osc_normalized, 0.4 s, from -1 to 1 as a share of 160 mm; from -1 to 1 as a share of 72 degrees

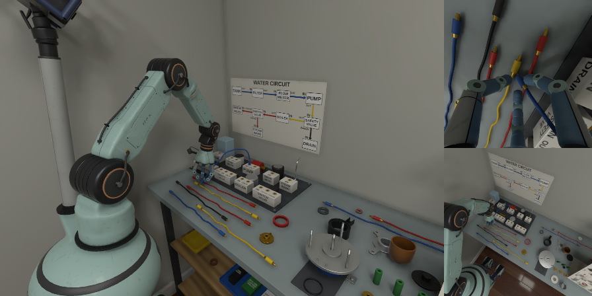R 427 185 37, -20 9 -98, 97 -15 -21, 24, tips 0 -20 146, 17 10 146, -17 10 146. Base. Camera -147 -632 590, 61 70 -38, 74 -67 -5

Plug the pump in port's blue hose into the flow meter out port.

[0.016, 0.003, -0.018, 0.013, 0.000, -0.008, 0.67, 0.000, 0.000, 0.000, 0.000, 0.000, 0.000, 0.000, 0.000, 0.000, 0.000, 0.000, 0.000]
